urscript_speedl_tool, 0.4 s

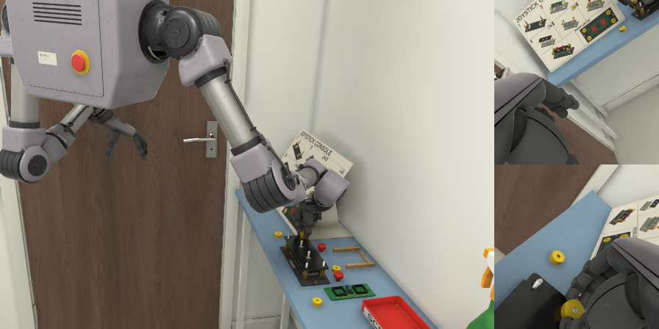R 212 621 1138, 1 100 -1, -31 1 95, 17, tips 15 32 124, 22 63 125, 5 64 124, -12 41 57, -28 40 51. L -373 465 1306, 0 100 0, -94 0 -34, 96, tips 15 12 123, 26 -105 124, 5 -106 125, -16 -106 122, -40 -102 103. Base. Camera 1484, 2 34 94, 100 -6 0

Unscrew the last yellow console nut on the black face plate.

speedl(in_tool([-0.003, -0.003, -0.001, 0.00, 0.00, -1.60]), a=5) # right
rq_move(250) # right
set_thumb([0.000, 0.000, 0.000]) # right
set_index([0.000, 0.000, 0.000]) # right
set_middle([0.000, 0.000, 0.000]) # right
set_ring([0.000, 0.003, -0.003]) # right
set_little([0.000, 0.000, 0.000]) # right
speedl(in_tool([0.000, 0.000, 0.000, 0.00, 0.00, 0.00]), a=5) # left
rq_move(0) # left
set_thumb([0.000, 0.000, 0.000]) # left
set_index([0.000, 0.000, 0.000]) # left
set_middle([0.000, 0.000, 0.000]) # left
set_ring([0.000, 0.000, 0.000]) # left
set_little([0.000, 0.000, 0.000]) # left
set_base([0.000, 0.000, 0.000])
